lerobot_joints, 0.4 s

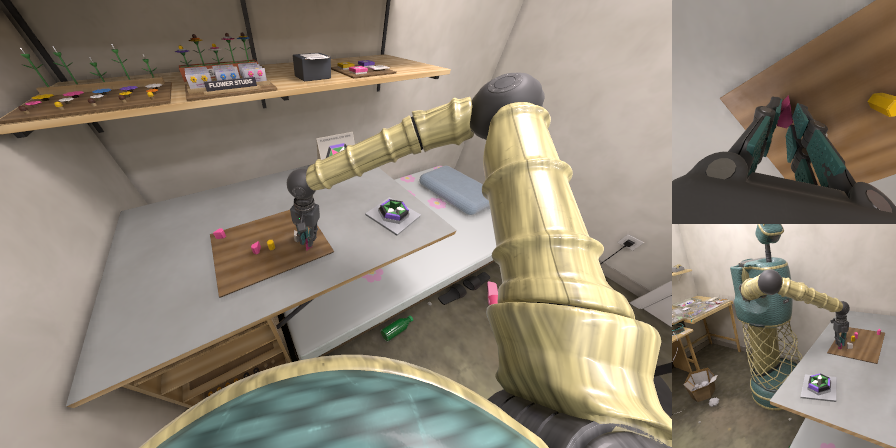R joints 112 25 55 108 -77 -60 -77, 684 -14 56, 1 1 -100, 49 87 1, 18. Torso joints 580. Base. Head -10 44. Camera 131 -15 653, 71 -13 -70, -18 -98 0
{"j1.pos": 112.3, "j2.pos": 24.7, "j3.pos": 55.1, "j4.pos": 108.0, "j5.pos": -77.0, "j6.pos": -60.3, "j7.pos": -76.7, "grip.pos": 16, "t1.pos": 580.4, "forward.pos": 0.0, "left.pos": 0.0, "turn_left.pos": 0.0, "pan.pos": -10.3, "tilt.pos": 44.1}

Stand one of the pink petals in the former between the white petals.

{"j1.pos": 112.5, "j2.pos": 25.3, "j3.pos": 55.8, "j4.pos": 108.2, "j5.pos": -76.8, "j6.pos": -61.2, "j7.pos": -76.9, "grip.pos": 11, "t1.pos": 582.6, "forward.pos": 0.0, "left.pos": 0.0, "turn_left.pos": 0.0, "pan.pos": -10.3, "tilt.pos": 44.1}
